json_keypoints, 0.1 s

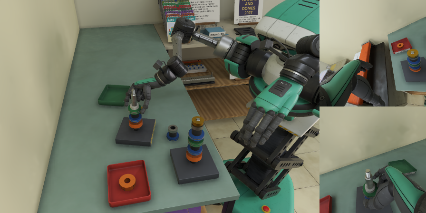R 636 -267 136, 59 19 -78, 31 -95 0, 43, tips 15 7 124, 15 87 125, 6 43 74, -10 40 66, -22 40 59. L 530 172 281, 0 0 -100, -100 0 0, 96, tips 15 12 123, 21 -106 124, 4 -106 125, -13 -107 122, -28 -104 102. Base. Camera 1006 396 691, -48 -65 -59, -80 60 -1
{"right": {"points": [565.2, -290.7, 229.9, 626.1, -237.2, 135.9, 645.7, -297.4, 135.7], "thumb": [15.2, 6.6, 124.4], "index": [15.0, 86.5, 125.3], "middle": [6.3, 43.2, 74.3], "ring": [-9.9, 40.5, 65.5], "little": [-21.8, 39.6, 58.8]}, "left": {"points": [529.7, 171.5, 400.8, 471.5, 171.6, 280.9, 587.5, 171.6, 280.7], "thumb": [15.1, 12.0, 123.1], "index": [21.1, -105.7, 124.2], "middle": [4.0, -106.2, 125.3], "ring": [-12.5, -106.9, 121.5], "little": [-28.1, -104.4, 102.2]}, "base": [0.0, 0.0, 0.000]}

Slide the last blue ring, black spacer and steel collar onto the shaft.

{"right": {"points": [559.4, -292.3, 231.5, 619.5, -236.6, 137.4, 640.5, -301.3, 137.2], "thumb": [15.2, 3.6, 124.4], "index": [14.9, 90.5, 125.3], "middle": [6.3, 43.2, 74.5], "ring": [-9.9, 40.6, 65.6], "little": [-21.4, 39.6, 59.7]}, "base": [0.1, 0.1, 0.000]}
